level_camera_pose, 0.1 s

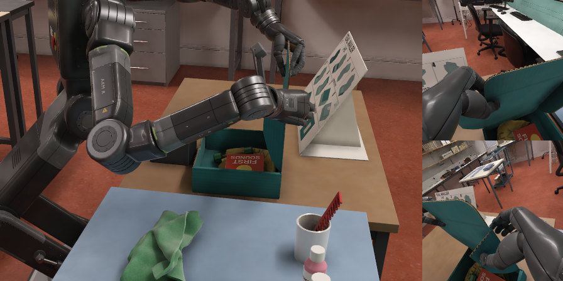R 181 461 1175, -6 50 87, 100 0 7, 50, tips 15 14 125, 21 79 126, 4 79 125, -13 80 122, -28 82 109. L 208 440 1357, -9 80 -60, -99 0 15, 0, tips 14 -39 124, 19 -51 126, 4 -51 124, -13 -51 120, -29 -50 109. Base. Camera 1468, 1 43 90, 100 -3 0
R545615544494550587600500507050t500500500i500500500m500500500r500500500l500500500 L552610589491580440401500515000t500500500i500500500m500500500r500500500l500500500 B500500500

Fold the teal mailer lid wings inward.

R545615544495550587600500505045t501500500i500492500m500492500r500492500l500491500 Lt502477491i501516494m500505498r501502499l501500500
